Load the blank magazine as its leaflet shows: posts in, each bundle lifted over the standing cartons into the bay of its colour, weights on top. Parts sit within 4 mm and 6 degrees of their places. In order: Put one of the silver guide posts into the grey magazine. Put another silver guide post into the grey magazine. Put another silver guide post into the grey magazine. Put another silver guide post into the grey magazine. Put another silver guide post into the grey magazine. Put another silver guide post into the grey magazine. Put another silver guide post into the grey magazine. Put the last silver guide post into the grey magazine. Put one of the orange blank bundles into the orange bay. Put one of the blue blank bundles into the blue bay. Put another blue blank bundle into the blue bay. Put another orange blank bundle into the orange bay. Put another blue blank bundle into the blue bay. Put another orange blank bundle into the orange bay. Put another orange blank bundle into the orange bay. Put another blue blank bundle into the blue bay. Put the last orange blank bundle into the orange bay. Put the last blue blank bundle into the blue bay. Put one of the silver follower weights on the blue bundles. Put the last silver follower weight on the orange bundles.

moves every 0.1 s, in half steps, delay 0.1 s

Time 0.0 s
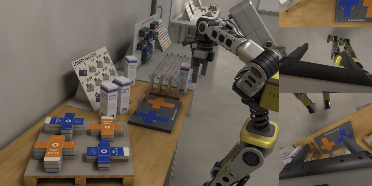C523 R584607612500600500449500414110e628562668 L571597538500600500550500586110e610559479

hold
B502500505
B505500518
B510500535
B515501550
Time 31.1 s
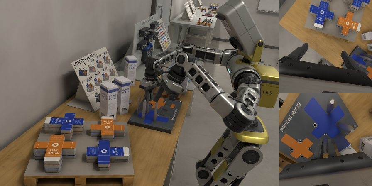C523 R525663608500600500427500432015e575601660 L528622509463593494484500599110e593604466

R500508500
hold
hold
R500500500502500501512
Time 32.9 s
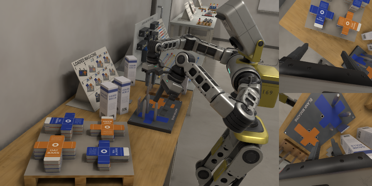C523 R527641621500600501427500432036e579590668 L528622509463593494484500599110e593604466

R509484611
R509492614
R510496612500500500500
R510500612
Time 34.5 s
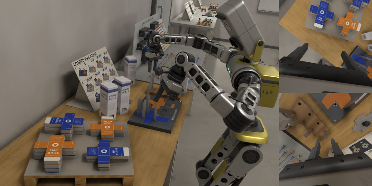C523 R533647688500600501427500432036e603594701 L528622509463593494484500599110e593603466

R500504500
hold
hold
R500518500
R500540500
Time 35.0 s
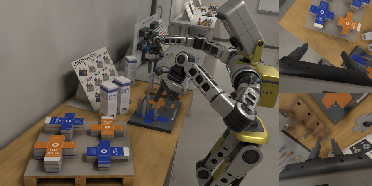C523 R533648688500600501427500432036e604595701 L528622509463593494484500599110e593603466

R500558500
R500564500
R500554500
R500538500
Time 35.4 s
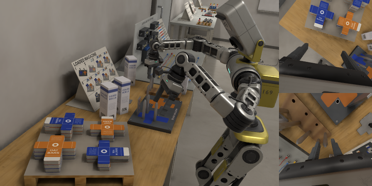C523 R533659688500600501427500432036e603600702 L528622509463593494484500599110e593603466

R500518500
hold
R500500500
R500500500500500500464
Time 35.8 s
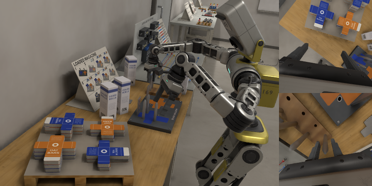C523 R533664688500600501427500432036e603602701 L528622509463593494484500599110e593603466

hold
hold
hold
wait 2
R500484500
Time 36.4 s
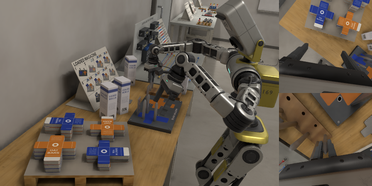C523 R533665688500600501427500432015e603602702 L528622509463593494484500599110e593603466

R500466500
R502448494
R501440484
R503452463
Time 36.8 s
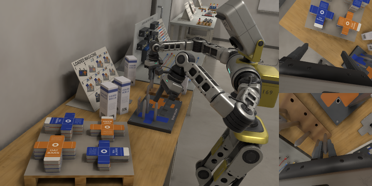C523 R533658687500600501427500432015e603599702 L528622509463593494484500599110e593603466

R506470439
R510486416e483486486
R508492400e477488480
R510496394e472490474
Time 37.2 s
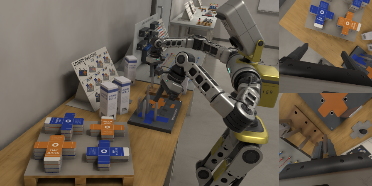C523 R534650675500600501427500432015e602596700 L528622509463593494484500599110e593603466

R511496392
R511496392
R511496392
R510496394
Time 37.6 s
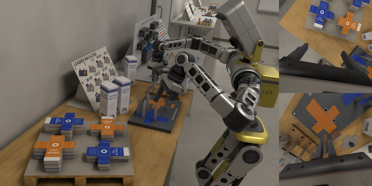C523 R536650651500600501427501432015e594594693 L528622509463593494484500599110e593604466

R510496394
R511496392
R510496394
R509496398e467488438
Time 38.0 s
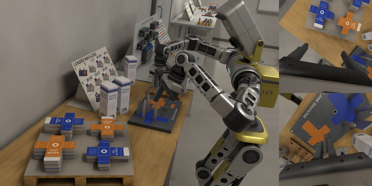C523 R538649628500600501427501432015e585593682 L528622509463593494484500599110e593604466

R508500407
R505512427
R506526447
R503534471
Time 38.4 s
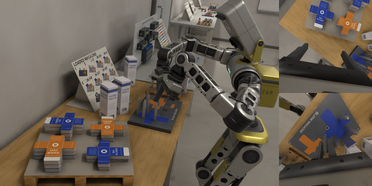C523 R540650608500600501427501432015e578592668 L529622509463593494484500599110e593604466

R500536488
R502532497
R500524500
R500512500
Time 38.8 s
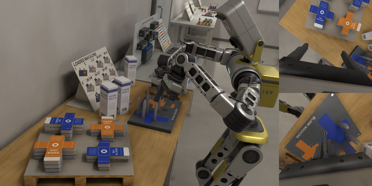C523 R540657604500600501427501432015e577596665 L528622509463593494484500599110e593604466

hold
hold
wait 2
R500502500
R501506498
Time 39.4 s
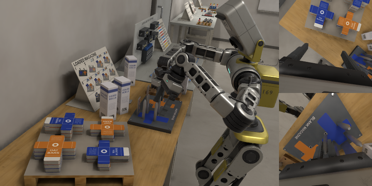C523 R540659604500600500427500432015e577597665 L528622509463593494484500599110e593604466

R501510498
R500512500
R500512500
R500510500
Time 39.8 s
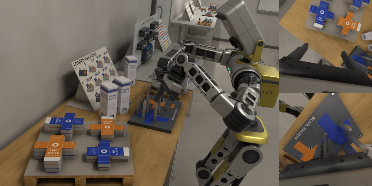C523 R540660604500600501427500432015e577598665 L528622509463593494484500599110e593604466

R500510500
R500510500
R500512500
R500510500
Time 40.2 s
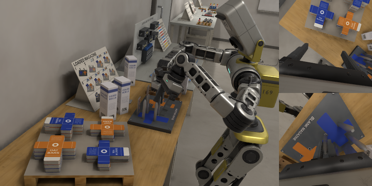C523 R540663604500600500427500432015e577599665 L528622509463593494484500599110e593604466

R500508500
hold
hold
R500500500499500502512
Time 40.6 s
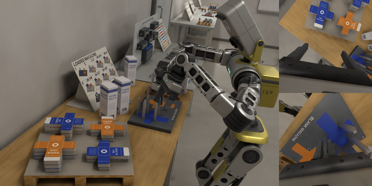C523 R540665604500600500427500432015e577600665 L529622509463593494484500599110e593604466

hold
hold
hold
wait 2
R500486500
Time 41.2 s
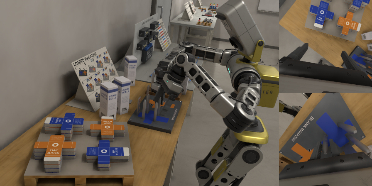C523 R540665604499600500427500432027e577600665 L528622509463593494484500599110e593604466

R500466500
R502442501500502500500
R504428508501504498509
R510430521502508501500
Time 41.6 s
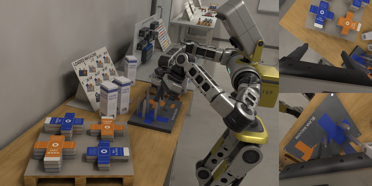C523 R541655604499600500426500432027e577596666 L528622509463593494484500599110e593604466

R516440537503514502500
R525448560505522503500
R532456579505528503500
R539468590508532503500
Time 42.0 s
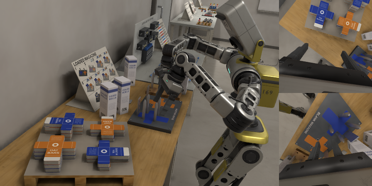C523 R545642614497600503418499442036e581589673 L528622509463593494484500599110e593604466

R543480595508534503500e554480574
R546492597508536503500e560486573
R545498599508536503500e564496571
R544500601509534501500e565502564
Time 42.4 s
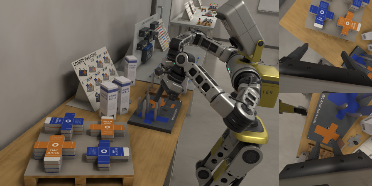C523 R555639635496600509406499465036e593585689 L528622509463593494484500599110e593604466

R545500599509534501500e569504559
R546500597509534501500
R547500600510536499500
R547500600510536499500
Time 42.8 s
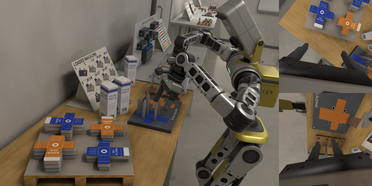C523 R565639656498599516400499491036e609586703 L529622509463593494484500599110e593603466

R546500597510534499500
R544500593508532498500
R541502587508530498500
R534512572508526498500
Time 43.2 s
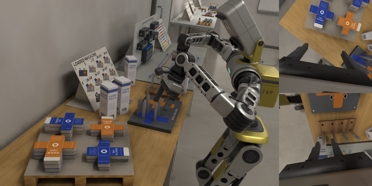C523 R575639677503598522401500517036e626590712 L529622509463593494484500599110e593603466

R526524555507520497500
R515534532504512498500
R507538514
R502534504
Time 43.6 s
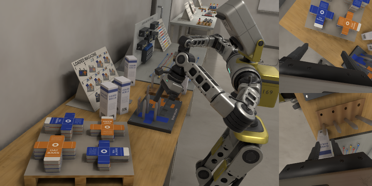C523 R580644688507597525404500529036e635595715 L529622509463593494484500599110e593603466

R500526500500500500500
R500514500
R500504500
hold
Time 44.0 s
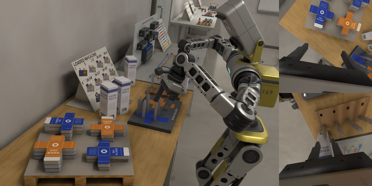C523 R580649688507597525404500529036e636596715 L528622509463593494484500599110e593603466

hold
R500518500
R500540500e500500500
R500558500
R498562499
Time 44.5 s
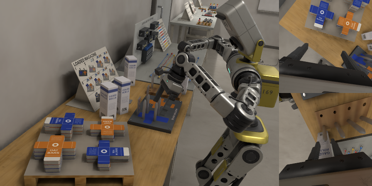C523 R580653688508597525404500529036e636597715 L529622509463593494484500599110e593603466

R500554500
R500536500
R500518500
R500506500
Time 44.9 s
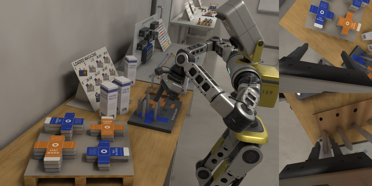C523 R580664688508597525404500529036e634599715 L528622509463593494484500599110e593604466

hold
R500500500500500500464
hold
hold
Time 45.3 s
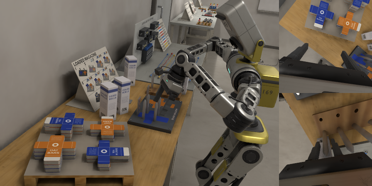C523 R580665688507597525404500529034e634599715 L528622509463593494484500599110e593604466

hold
hold
hold
R500484500
R500468500
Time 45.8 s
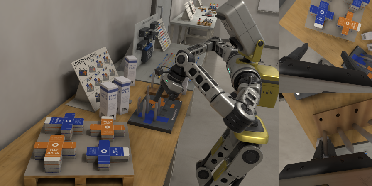C523 R580665688508597525404500529015e634599715 L528622509463593494484500599110e593604466

R498452496
R490442489
R478450476
R463468459
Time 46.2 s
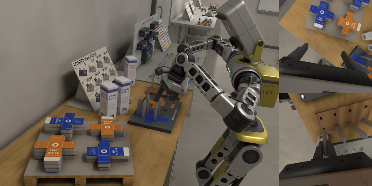C523 R578654686507597525404500529015e634597715 L529622509463593494484500599110e593604466

R447484442
R436492429e407476463
R431496423e405480455
R429496422e410484448
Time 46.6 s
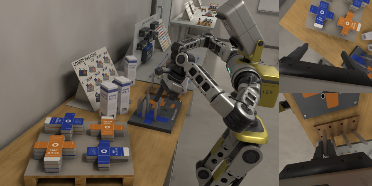C523 R566651673508597525404500529015e618592709 L528622509463593494484500599110e593603466

R432496422e414490441
R432494422e420490436
R432496422
R431496423
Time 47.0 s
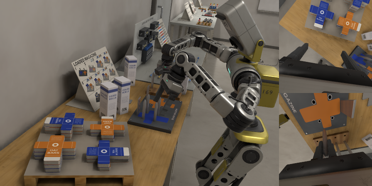C523 R551650656508597525404500529015e598590696 L528622509463593494484500599110e593603466

R435496428
R442500436
R455514452
R467528466
